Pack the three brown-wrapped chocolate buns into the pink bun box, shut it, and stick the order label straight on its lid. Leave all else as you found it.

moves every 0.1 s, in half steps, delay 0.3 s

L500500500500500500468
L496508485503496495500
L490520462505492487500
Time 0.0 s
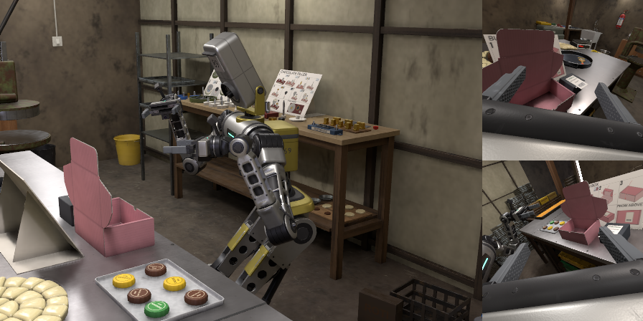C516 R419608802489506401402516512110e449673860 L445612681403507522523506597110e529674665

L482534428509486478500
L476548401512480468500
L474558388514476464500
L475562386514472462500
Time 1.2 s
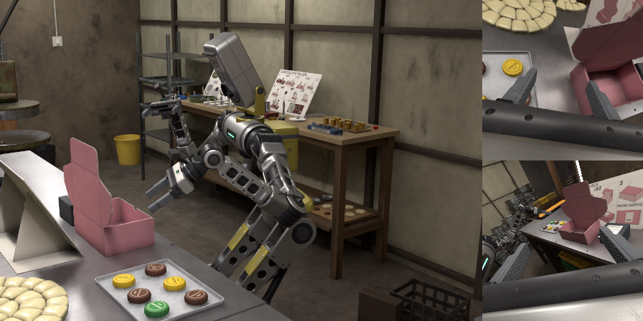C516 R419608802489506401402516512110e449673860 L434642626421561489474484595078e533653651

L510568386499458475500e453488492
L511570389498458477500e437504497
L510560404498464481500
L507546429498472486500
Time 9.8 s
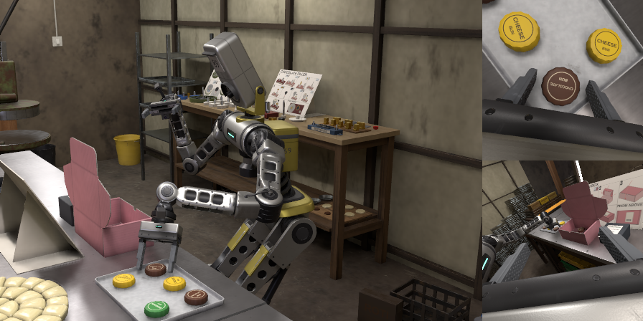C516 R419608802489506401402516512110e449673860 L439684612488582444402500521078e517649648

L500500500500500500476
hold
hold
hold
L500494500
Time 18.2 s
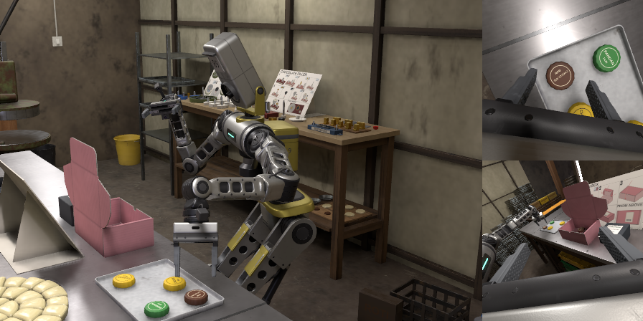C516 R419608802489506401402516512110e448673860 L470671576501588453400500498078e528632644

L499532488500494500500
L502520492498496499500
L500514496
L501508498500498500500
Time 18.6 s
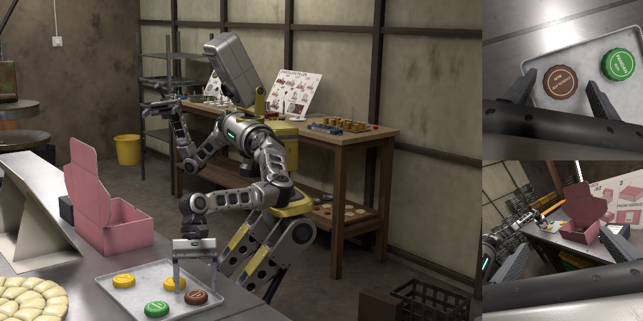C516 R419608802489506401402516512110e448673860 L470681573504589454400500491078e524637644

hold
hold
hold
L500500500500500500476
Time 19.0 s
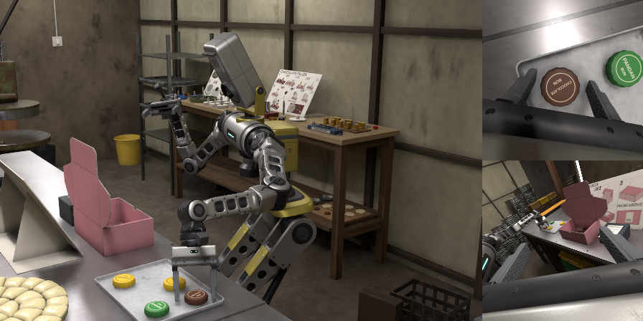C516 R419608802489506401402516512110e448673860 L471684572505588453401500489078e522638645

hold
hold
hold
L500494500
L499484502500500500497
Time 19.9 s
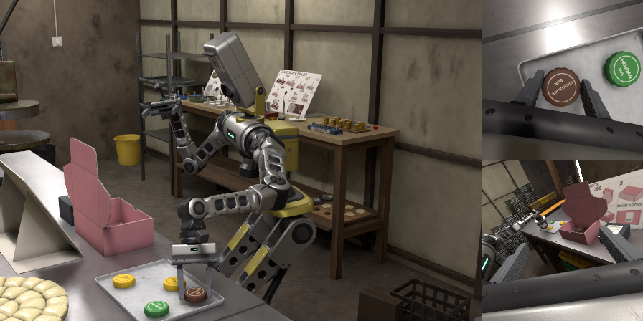C516 R419608802489506401402516512110e448673860 L470682572506588454401500489057e522638645

L447446592506514488497
L442456601507514486497
L440462602505516485497e449502503
L440468602505516485497e449490503
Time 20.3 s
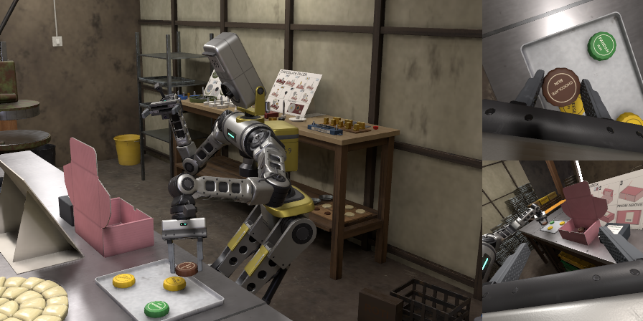C516 R419608802489506401402516512110e448673860 L463669585507589455400506496057e521635644

L446470594506516488497e456480503
L457476581505514489497e461480503
L460478574505512491497e465472503
L459478576505514494500e468460502
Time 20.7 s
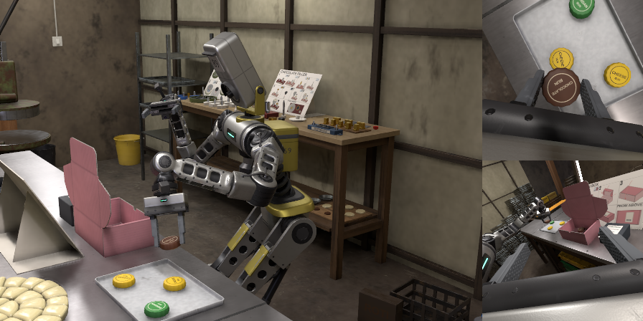C516 R419608802489506401402516512110e449673860 L450661606512589457402517508057e512635645

L458472584504516496500e468442502
Re500500500 L452470595503518495500e461438507
L445472604504522496500e452442516
L437480607510526498500e447448520
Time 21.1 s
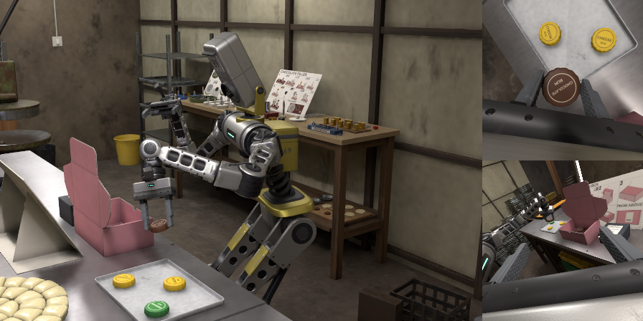C516 R419608802489506401402516512110e449673860 L441655623513590458404522519057e504629645

L430492603513528505500e450448524
L422504602516532508497e451462527
L415516598519534512500
L408528593521534515500
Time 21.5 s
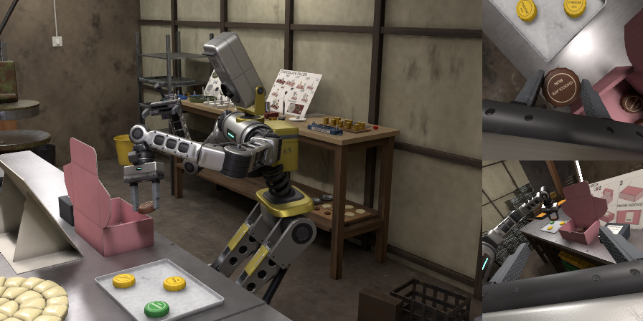C516 R419608802489506401402516512110e449673860 L429650645507592461410523536057e494616648

L417532579521530515500
L435526561518524513500
L459518537513516509500
L481508515
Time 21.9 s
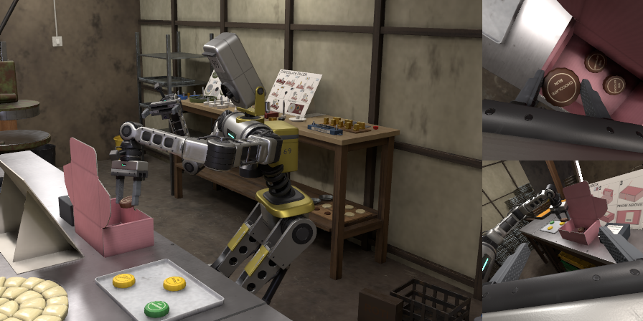C516 R419608802489506401402516512110e448673860 L410654666491596474420509559057e483612654

hold
hold
hold
hold
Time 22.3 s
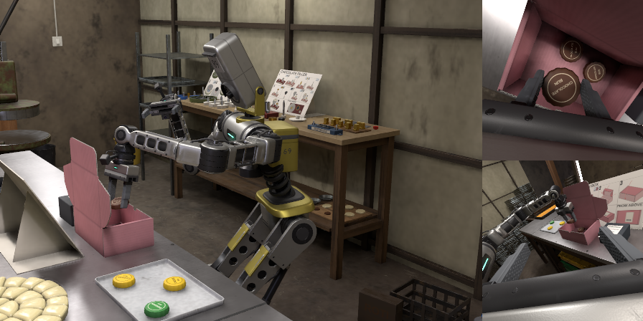C516 R419608802489506401402516512110e448673860 L403657673484597482426500567057e478615657

hold
L504524497
L506552496
L510576494
L510584494500502500500
L509574496
L506556496
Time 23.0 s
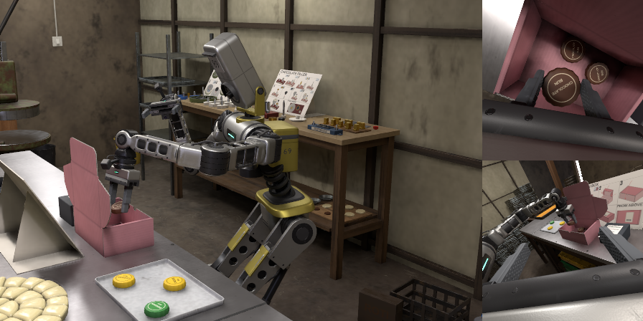C516 R419608802489506401402516512110e448673860 L404663672484597482426500567057e479617656

L505538498
L504530500
L503520499
L501514498
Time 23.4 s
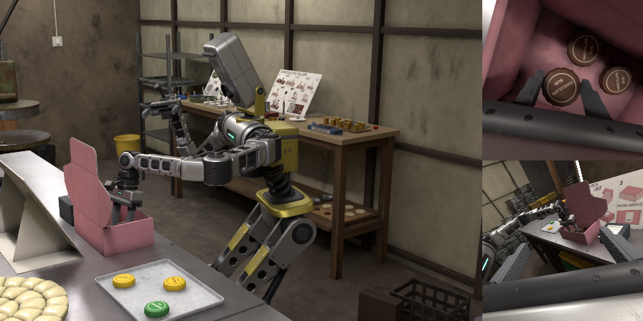C516 R419608802489506401402516512110e448673860 L405678671484597482426500568057e481624654

hold
L500502500
hold
hold
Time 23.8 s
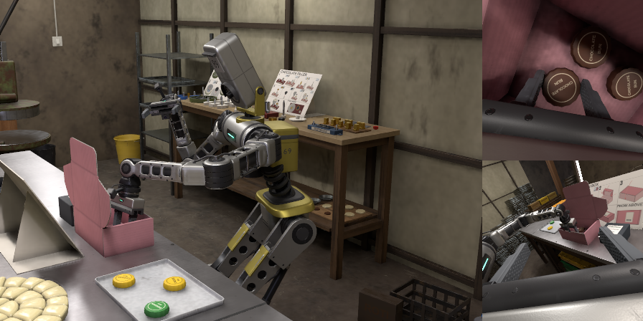C516 R419608802489506401402516512110e448673860 L406683671484597482426500568057e482626654

L500500500499500502512
hold
L500502500500500500500
hold
L500496500
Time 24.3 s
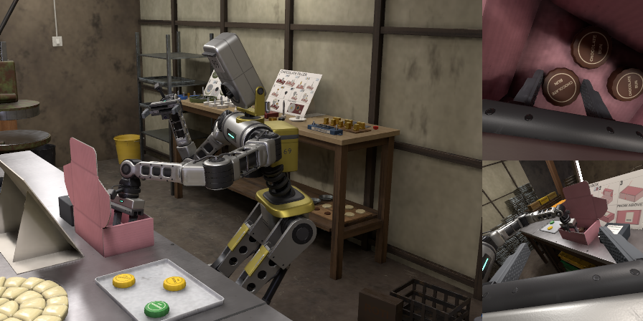C516 R419608802489506401402516512110e448673860 L406683671484597482426500568069e482626654

L497484501
L496462503499502502500e501476498
L497440505498508504500
L504424509499520506500
L517418515498534513500
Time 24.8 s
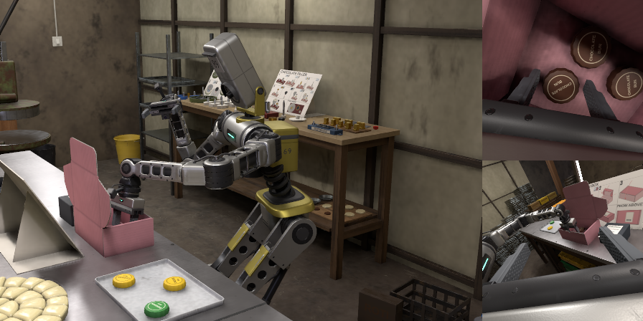C516 R419608802489506401402516512110e448673860 L406682671484597482426500568069e482626654

L527428518495546518500
L533446519495552518500
L536456523495552518500
L537458528495552520500
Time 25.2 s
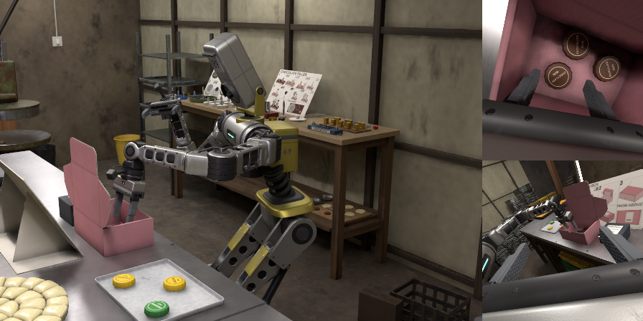C516 R419608802489506401402516512110e448673860 L407667673476596484437497578069e486619652

L538454535493552519500
L540450540493552519500
L545450545494552517500
L549452549495554515500
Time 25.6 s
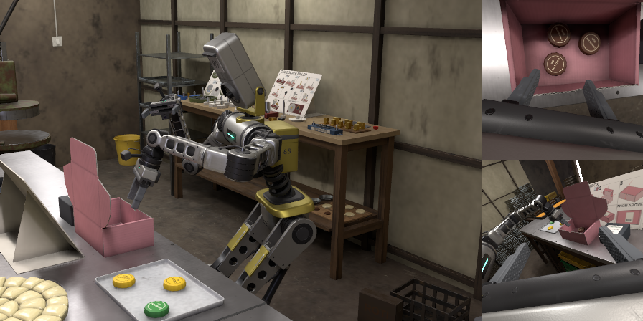C516 R419608802489506401402516512110e448673860 L415656678457590493473494596069e500618646

L546458546496548512500
L537470537499538506500
L524482523501524503500
L511492510
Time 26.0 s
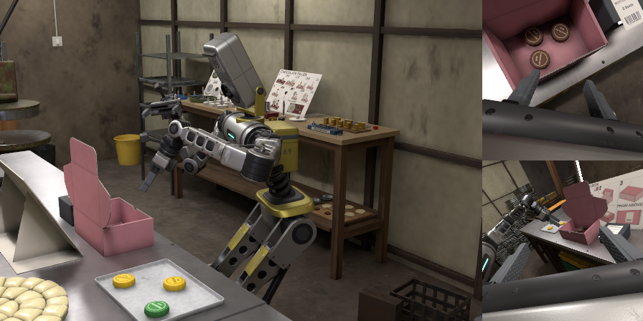C516 R419608802489506401402516512110e448673860 L425645688446584508513499599069e511617644

hold
hold
L498502499500500500500
hold
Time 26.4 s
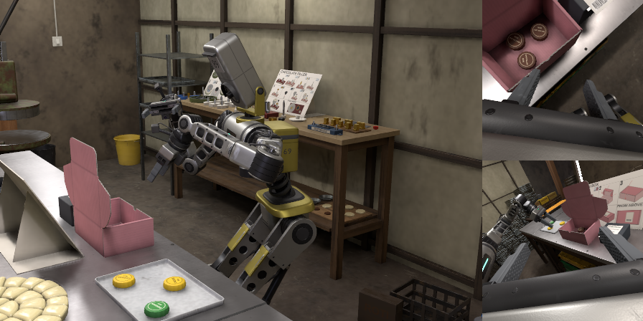C516 R419608802489506401402516512110e448673860 L430640694445582518532500595069e516617643

hold
B497500505
B489500519
L503498499 B477499537
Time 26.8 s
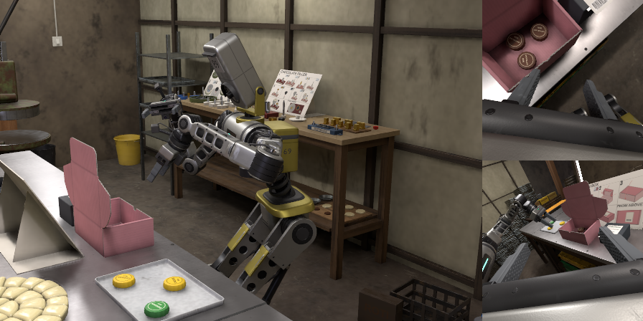C516 R419608802489506401402516512110e448673860 L430641694446582518532500595069e516617643

R503498499 L505498498 B469499550
R503498499 B466498555
B469499550
B477499537
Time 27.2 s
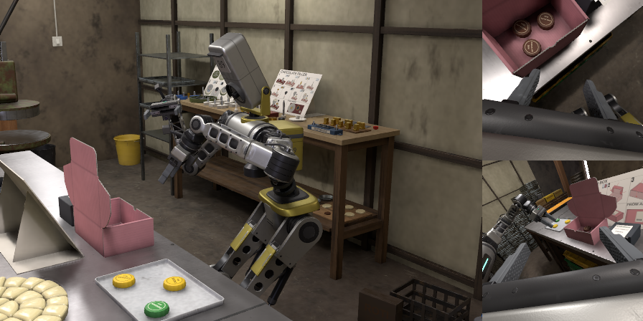C516 R423608797497506400401516504110e448673858 L443641689445582514524500597069e528617645

B490500518
B505500507
R496502502 L494502501 B521500508
B536500516
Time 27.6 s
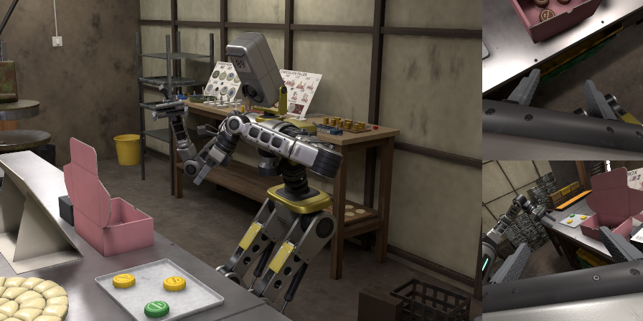C516 R433608788510506401402516491110e449673851 L467640684443582506511500599069e559617652

R497502497 B548501523
L500502497 B555501526
B555501526
B549501524
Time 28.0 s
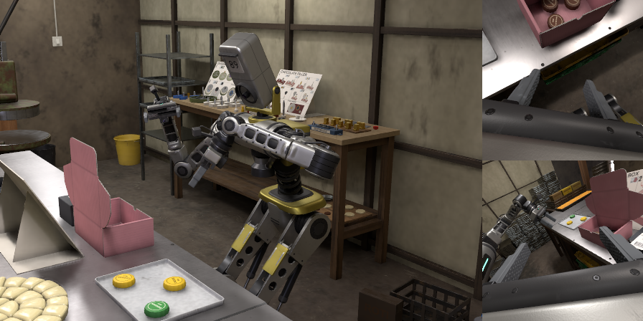C516 R423608780513506401402516488110e440673845 L460640677443582504508500600069e556617650

B539501520
B525501513
L500498503
hold
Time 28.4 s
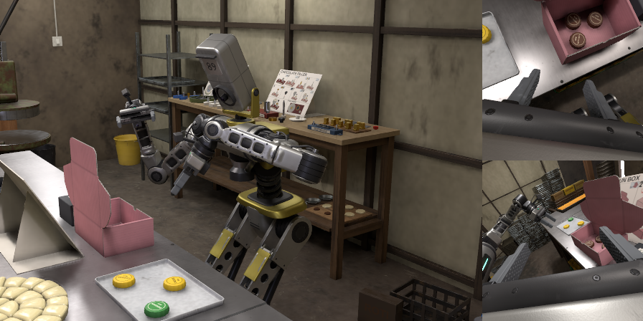C516 R403608759521506402403516481110e415673826 L448641660443582500500500600069e547617640

L501498501
hold
hold
hold
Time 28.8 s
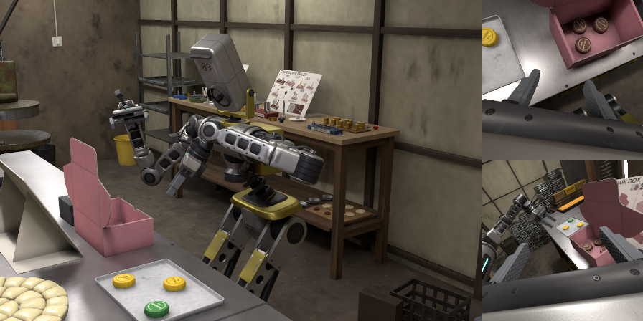C516 R401608756522506403404516479110e409673820 L447640657443582499499500600069e544617637

R489504488510496502460 L490492493499504499491
R475510474521490505460 L478484483500510497500
R460516461531482506465 L464474474500516494500
R453518454537478509500 L457468467499520493500
